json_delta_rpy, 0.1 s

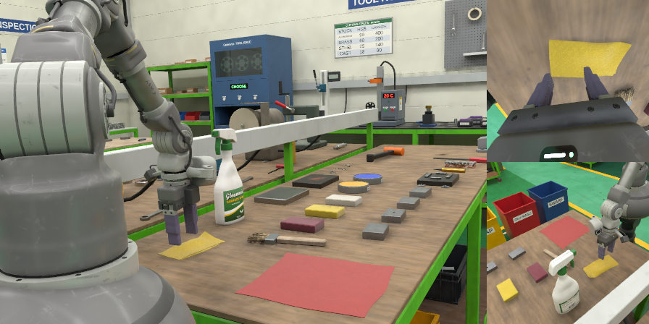R 500 225 901, 9 2 -100, 99 10 9, 60. Camera -303 -473 1213, 83 54 -14, 54 -84 -5

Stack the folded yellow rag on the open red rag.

{"arm": {"position": {"x": -1.7, "y": 1.8, "z": -3.7}, "rotation": {"roll": 0.0, "pitch": 0.6, "yaw": -2.5}}}
